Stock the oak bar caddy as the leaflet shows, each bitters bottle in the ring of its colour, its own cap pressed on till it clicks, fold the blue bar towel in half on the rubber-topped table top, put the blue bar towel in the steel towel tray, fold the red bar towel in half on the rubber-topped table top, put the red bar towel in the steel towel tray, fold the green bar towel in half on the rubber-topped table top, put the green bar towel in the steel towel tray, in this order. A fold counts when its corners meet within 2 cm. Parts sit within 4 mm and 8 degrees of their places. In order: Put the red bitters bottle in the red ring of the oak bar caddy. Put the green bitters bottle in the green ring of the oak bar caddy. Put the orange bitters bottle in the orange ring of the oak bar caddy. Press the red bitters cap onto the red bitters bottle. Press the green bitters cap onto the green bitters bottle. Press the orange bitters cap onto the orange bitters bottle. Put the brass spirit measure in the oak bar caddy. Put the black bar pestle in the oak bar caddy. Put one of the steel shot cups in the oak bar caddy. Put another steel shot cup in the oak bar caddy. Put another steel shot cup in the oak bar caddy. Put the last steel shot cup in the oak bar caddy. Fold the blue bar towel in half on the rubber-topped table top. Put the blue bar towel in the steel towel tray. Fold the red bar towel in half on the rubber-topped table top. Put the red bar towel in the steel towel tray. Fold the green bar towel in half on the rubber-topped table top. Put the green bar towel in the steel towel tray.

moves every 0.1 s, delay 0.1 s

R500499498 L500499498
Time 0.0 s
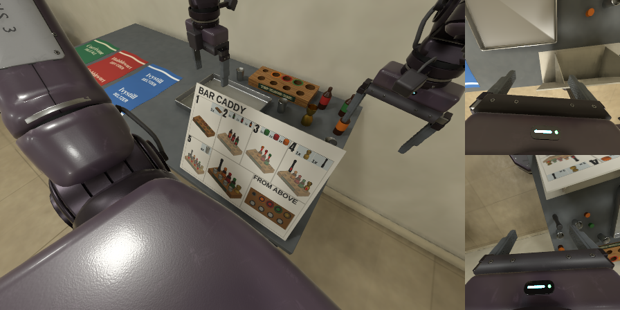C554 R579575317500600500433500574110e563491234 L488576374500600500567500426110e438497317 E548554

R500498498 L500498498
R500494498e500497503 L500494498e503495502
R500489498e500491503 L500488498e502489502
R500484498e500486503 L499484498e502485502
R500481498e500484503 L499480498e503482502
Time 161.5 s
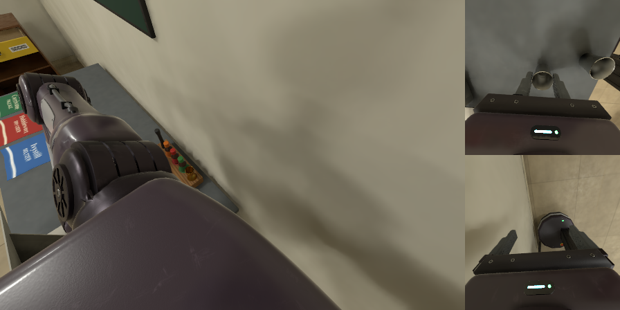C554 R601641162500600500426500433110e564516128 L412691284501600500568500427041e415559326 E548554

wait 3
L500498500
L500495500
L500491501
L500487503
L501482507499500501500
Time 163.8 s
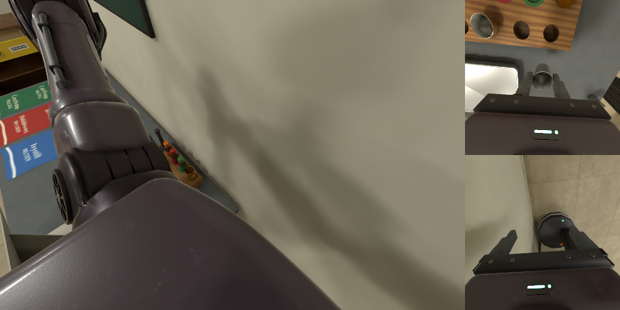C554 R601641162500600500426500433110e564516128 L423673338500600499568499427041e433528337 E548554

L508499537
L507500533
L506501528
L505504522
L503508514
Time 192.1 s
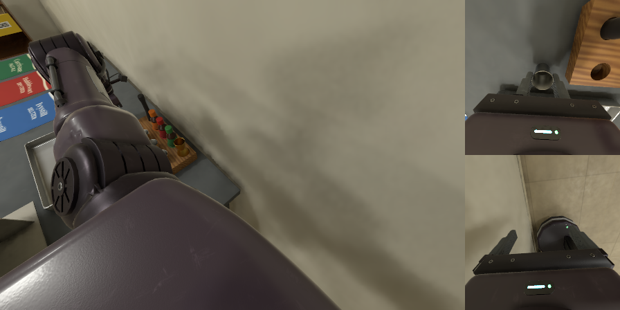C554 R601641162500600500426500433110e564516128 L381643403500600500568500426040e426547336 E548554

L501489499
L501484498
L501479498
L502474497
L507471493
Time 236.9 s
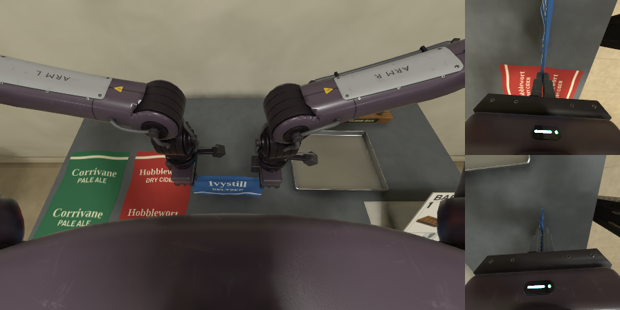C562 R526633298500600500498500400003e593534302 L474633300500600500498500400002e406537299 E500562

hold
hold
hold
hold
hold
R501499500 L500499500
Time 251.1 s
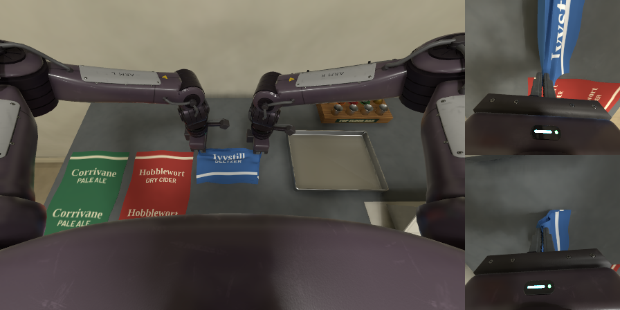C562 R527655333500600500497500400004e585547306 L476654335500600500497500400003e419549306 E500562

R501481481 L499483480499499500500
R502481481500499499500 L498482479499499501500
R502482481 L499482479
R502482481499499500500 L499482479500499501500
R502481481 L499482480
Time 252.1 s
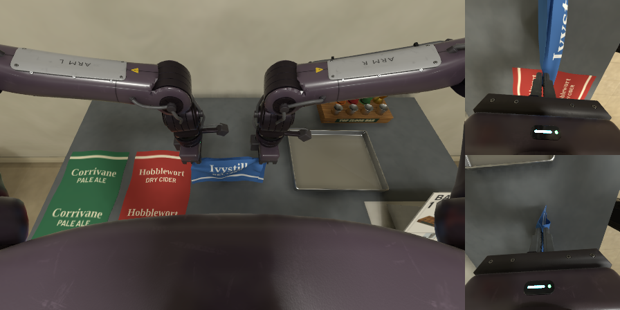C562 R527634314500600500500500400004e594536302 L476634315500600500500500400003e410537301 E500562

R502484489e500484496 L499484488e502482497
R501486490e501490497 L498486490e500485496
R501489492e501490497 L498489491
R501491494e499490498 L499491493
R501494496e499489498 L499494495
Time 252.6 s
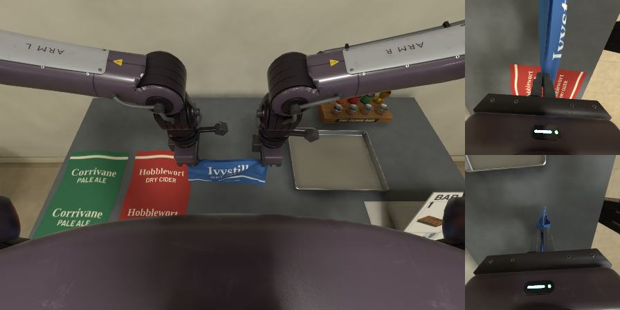C562 R527626309500600500500500400004e594528300 L476626309500600499501499400003e409529298 E500562

R501497497e497491499 L499496497
Re498495500
R501499499
hold
hold
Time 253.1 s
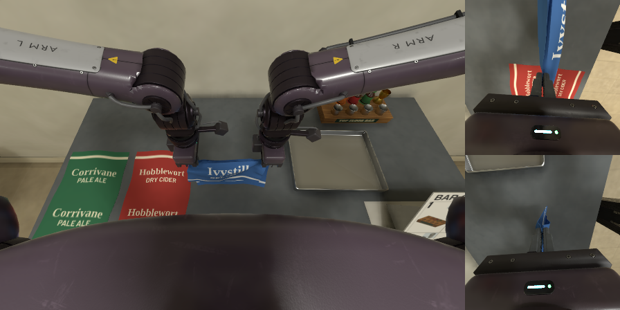C562 R527624308501600500500500400004e593525299 L476624308500600499501499400003e409528298 E500562

hold
hold
hold
hold
hold
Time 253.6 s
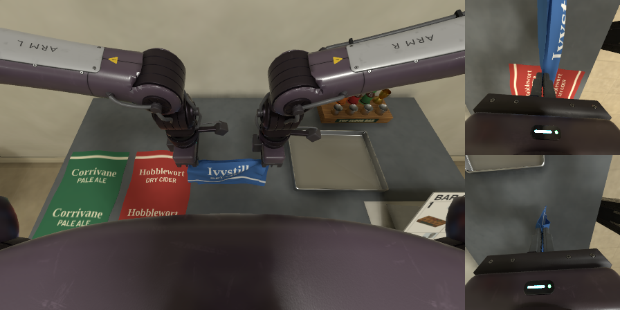C562 R527624308501600500500500400004e593525299 L476624308500600499501499400003e409528298 E500562

hold
hold
hold
hold
hold
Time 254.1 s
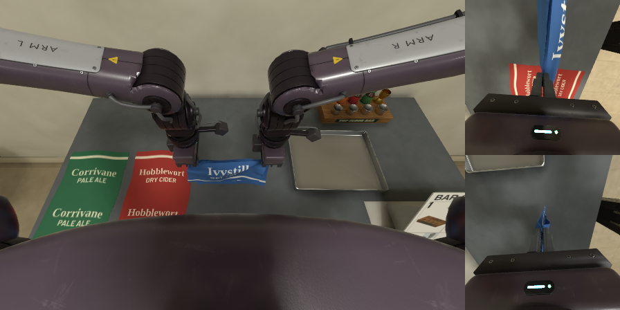C562 R527624308501600500500500400004e593525299 L476624308500600499501499400003e409528298 E500562

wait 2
R501500498 L499501497
R501501496 L499502496
R501503494500500500500 L499503494
R501504492 L499504492
R501506489 L499505489
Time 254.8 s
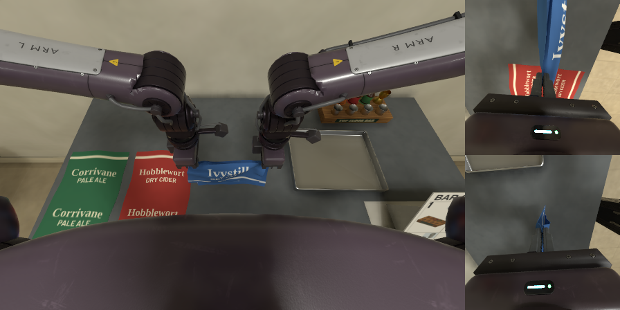C562 R527625307501600500500500400004e594525299 L476625307500600499501499400003e409528298 E500562

R501507488 L499507487
R501510488 L499511487
R501514489500500500500 L499514489501500501500
R502516498 L499516498
R502516508 L499516507
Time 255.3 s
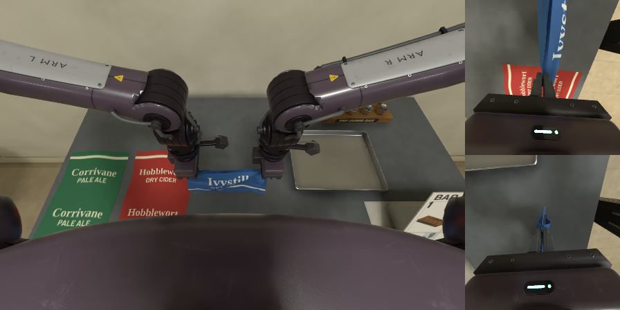C562 R527630302500600500500500400004e593529301 L476630302500600500501500400003e409531299 E500562

R501516513 L499516513
R501516514 L499516514
R501515515 L499515514
R501514515 L498515514
R501515514e494505504 L498515514
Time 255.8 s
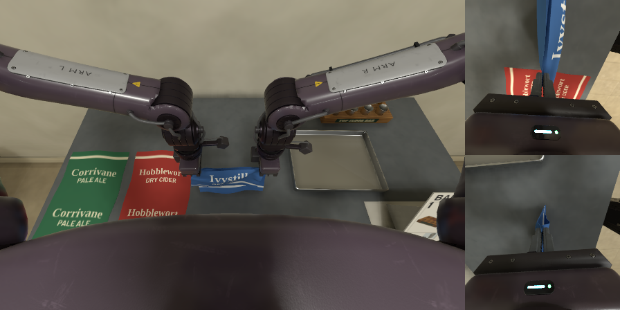C562 R527639309500600499500499400004e592534302 L476639308500600500501500400003e411536301 E500562

R501515514 L499515514e508505505
R501515515 L499515515
R502515515 L499515515
R502515515 L499515514
R501515514 L499515514
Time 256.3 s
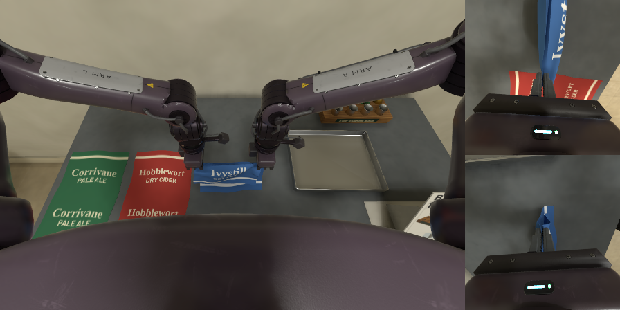C562 R527647317500600499500499400004e588538305 L476647317500600500501500400003e414540303 E500562

R501516514 L499516514
R501516515 L498516514
R501515515 L499515515
R501515514 L499515515
R502515514 L499515514
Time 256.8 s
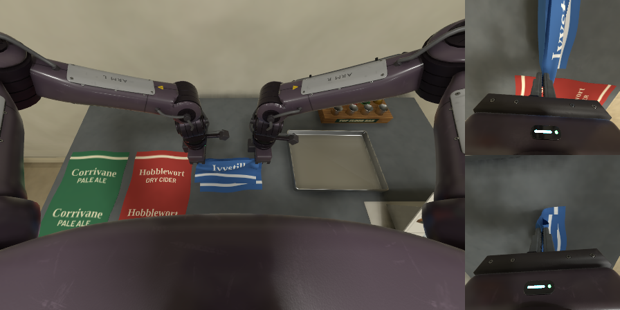C562 R527655325500600499500499400004e585543306 L476655325500600500501500400003e418545305 E500562

R502516514 L499516513
R501515515 L499516514
R501515515 L498516514
R501515515 L498515514
R502516514 L499515514e514508504
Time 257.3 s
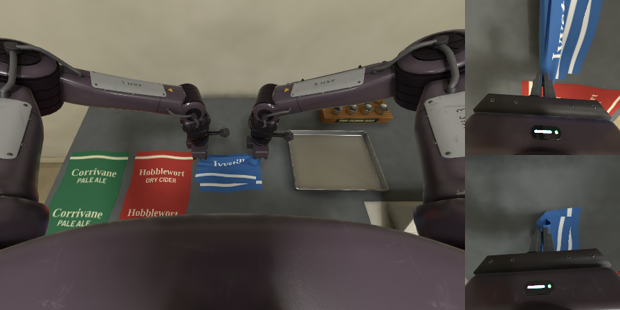C562 R527664334500600499500499400004e580549308 L476664333500600500501500400003e422550307 E500562

R502515514 L499515514
R502515514 L499515514
R501515514 L499515514
R501514513 L498514514
R501512512e490516500 L498512512
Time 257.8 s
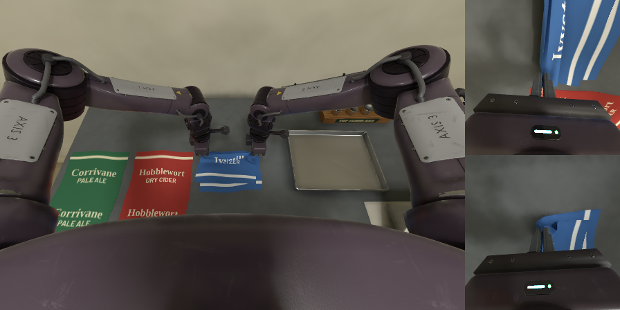C562 R527672341500600499500499400004e574555309 L476672342500600500501500400003e428555309 E500562

R501510510e492515499 L499510510
R502508508 L499508507
R502506507 L499506506
R501504504 L499504504
R501502502 L498503502
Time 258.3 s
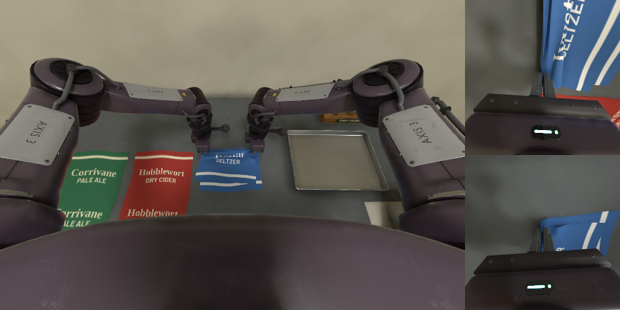C562 R527678347500600499500499400004e571560309 L476677347500600500501500400003e433559309 E500562

L498501500
hold
hold
hold
R502500500500500500526 L499500499500500501527
hold
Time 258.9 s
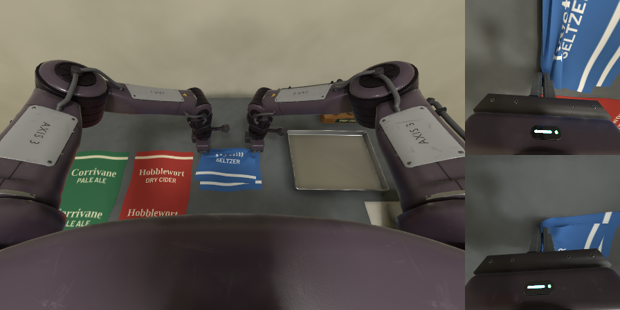C562 R527678348500600500500500400004e570561309 L476678348500600500501500400003e433560309 E500562

hold
L498499499500500500500
hold
hold
L501499499
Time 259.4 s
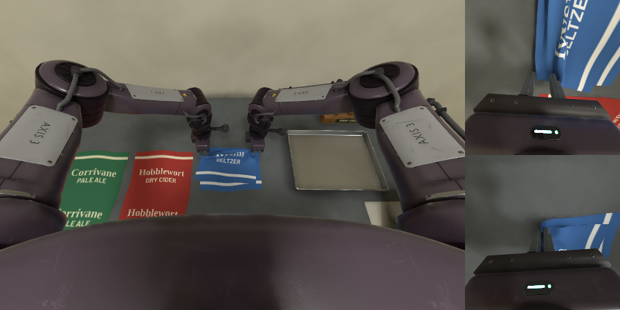C562 R528678348500600499500499400006e570561309 L475678348499600500501500400030e433560309 E500562

hold
hold
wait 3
R500499498
hold
hold
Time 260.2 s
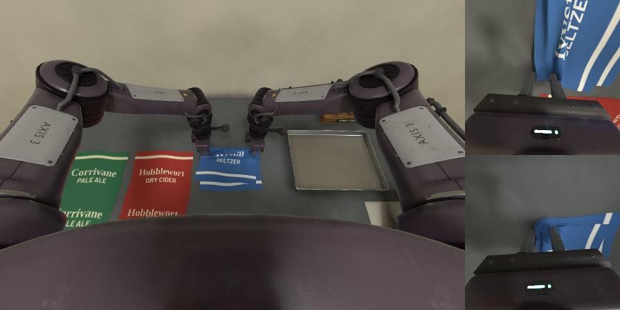C562 R527678348500600499500499400030e570561309 L476678348499600500500500400030e434560309 E500562

hold
hold
hold
hold
hold
hold
hold
R500499499
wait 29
R500496499501500500505 L500497499500500500505
R500492499 L500492499
R501486499500500500508 L500486499500500500508
R501481498 L500480499
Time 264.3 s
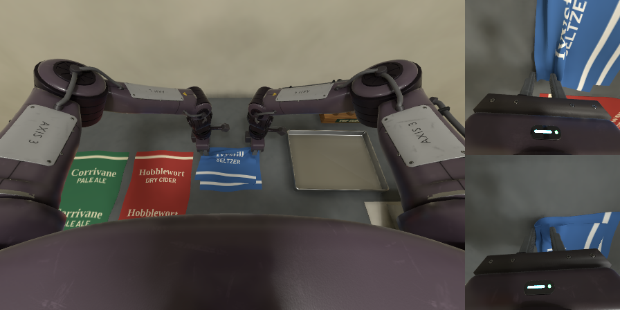C562 R527677348500600500500500400034e571560309 L476677348499600500500500400030e433559309 E500562

R500477498 L500477498
R500476499 L500477498
R501480499 L500480499e499486500
R500485499 L500484499
R500490499 L500490499
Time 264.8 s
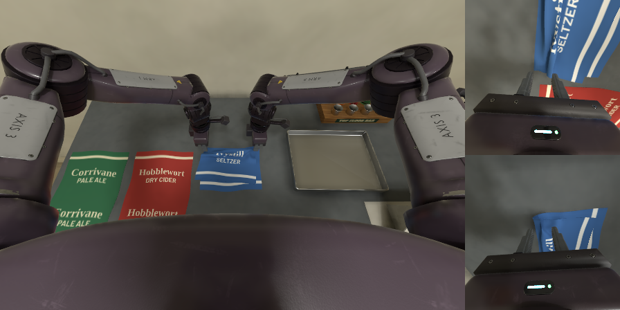C562 R527666348500600500500500400038e575553309 L476666348499600500500500400038e430552309 E500562

L500495499
R500498499
R500499499
hold
hold
R500500496 L500500497
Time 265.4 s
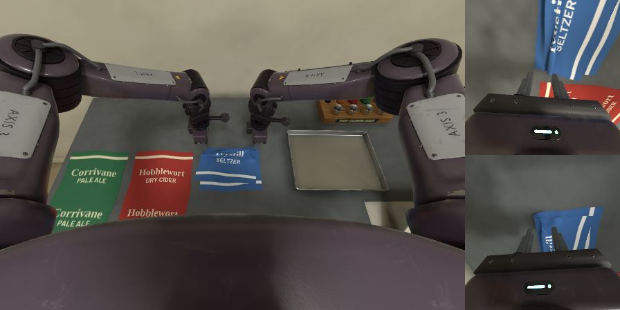C562 R527663348500600500500500400038e576552309 L476663348499600500500500400038e429550309 E500562

R499501494500501500497 L499501495500501500497
R498502490 L499503491
R497504486500501500500 L498505488500501500500
R495506480500502500500e498503501 L498506483501502500500
R494507476500503500495 L498507480501503500492
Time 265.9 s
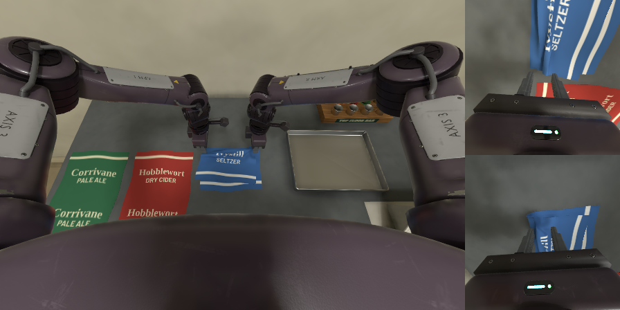C562 R526665343500600500498500400035e577553308 L475665344499600500499500400035e428551309 E500562

R493508473500503500500 L497509477500503500500
R493509471500503500496 L497510475500503500495
R493510472501503499500 L497512475500504499500e490511496
R494511473501503500500 L497514476500504499500e490516495
R495514475500502500500 L498515480
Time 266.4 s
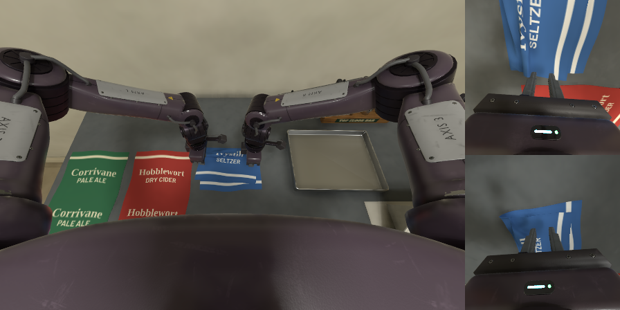C562 R522670329501600500493500400026e578556308 L473671331500600500492500400024e422553307 E500562

R496516480500502500500 L499515484500501500500
R498517486 L499515489
R500514492 L500512494e500513498
R500510495 L501508496e498513497
R500506496 L500504497e498511497
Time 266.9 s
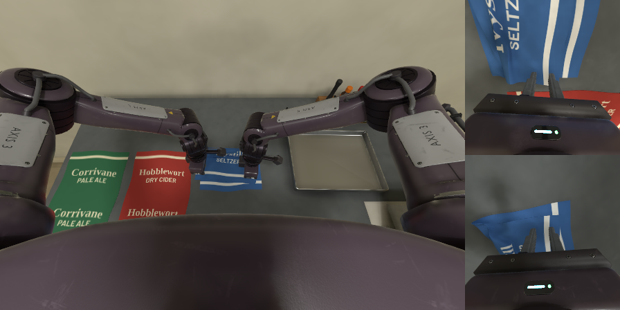C562 R521679321500600500490500400026e577562307 L473679325500600500490500400024e420560305 E500562

L500502498e500505499
hold
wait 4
R500500499
L500500499
R500501499 L500501499
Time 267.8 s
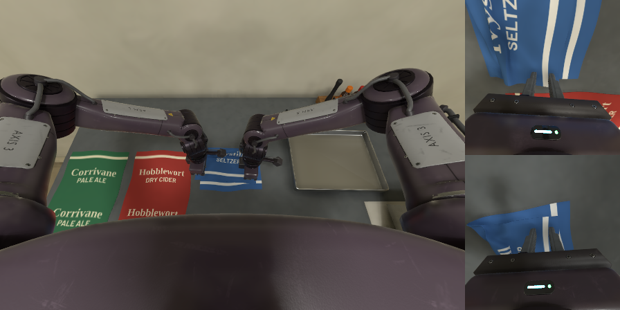C562 R521680321500600500490500400026e577563307 L473680325500600500490500400024e419563305 E500562

hold
R500501499 L500501499
R500501499 L500501499
R501501498500499500500 L501501497
R503501497 L502501495500499500500
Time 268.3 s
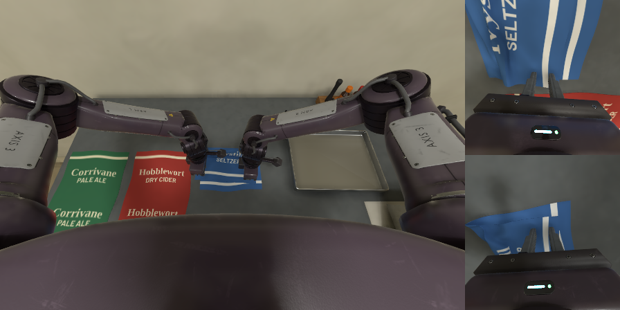C562 R521681321500600500490500400026e576564307 L473681325500600500490500400024e420563305 E500562

R504501496500499500500 L503501494500498500500
R503501496500498500500 L503501494
R503501496 L504501493500499500500
R503501496500499500497 L504501493500498500500
R504501496500498500500 L503501492500498500500
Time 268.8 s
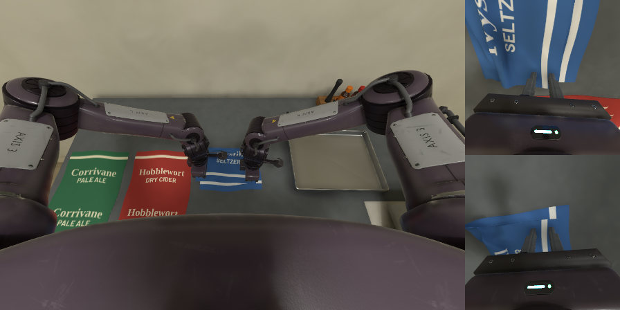C562 R522681319500600500493500400026e577564307 L474681323500600500493500400024e420564304 E500562

R504501495 L503501492
R504501495500499500496 L503501492500499500500
R505501496500498500500 L504502492500498500500
R505501496500498499503 L504502492
R505501495 L504501491499499500500
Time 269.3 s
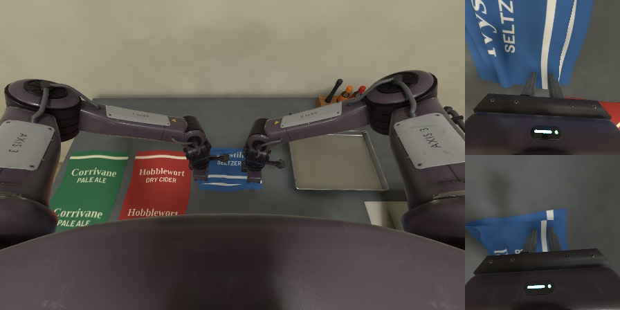C562 R523681318500600500496500400022e579563307 L476681320500600501496501400024e420565304 E500562

R505501495500498500500 L503501492499498500500
R504501495 L503501492
R505501495500498500500 L504501492500498500500
R505501495 L504501492
R504501496 L503501493500499499500
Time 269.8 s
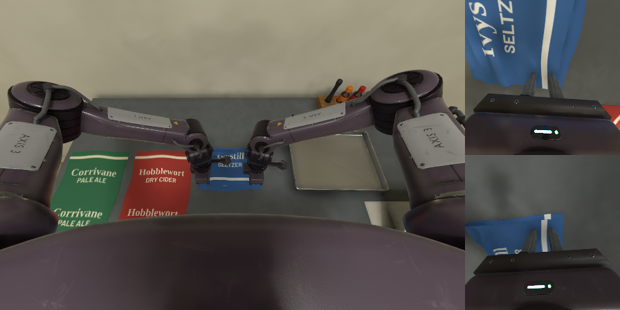C562 R525681316500600501499501400025e581563306 L477681317499600500499500400024e420566304 E500562

hold
hold
hold
R502499498499499499500 L500499498
R502496498 L500496498
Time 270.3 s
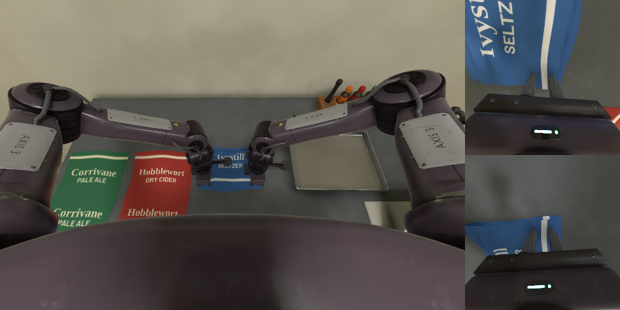C562 R526681316500600500500500400025e581563306 L478681316500600500500500400024e420566304 E500562

R501490499 L500490499
R500485500 L500485500
R500481504 L500481504
R500479510500500500506 L500480509499500500506
R501485519 L499485519
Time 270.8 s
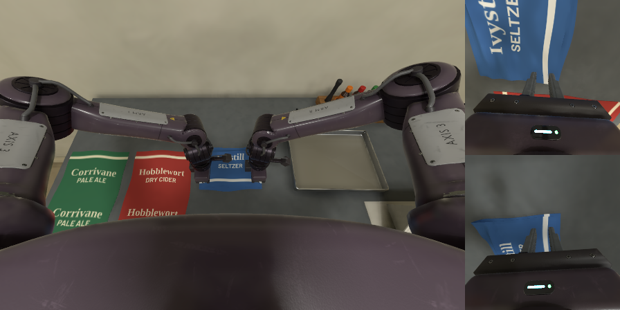C562 R526674317501600500500500400025e583559307 L478674317500600500500500400024e418563304 E500562

R502493528500500500510e493493503 L499493528500500501510
R501498533 L499497533
R501499534500500500514 L499499534500500500515e514496506
R501499533 L498500533
R502499532500500500503 L499499532500500500503
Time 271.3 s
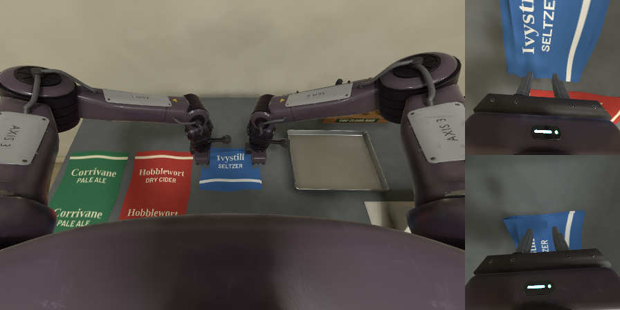C562 R527671333501600499500499400040e580556308 L477672333500600499500499400039e422560306 E500562

R502500529 L499499529
R501500525 L499499525
R501499520 L499499520
R501499515501500500503 L499499515
R501500510 L500500510
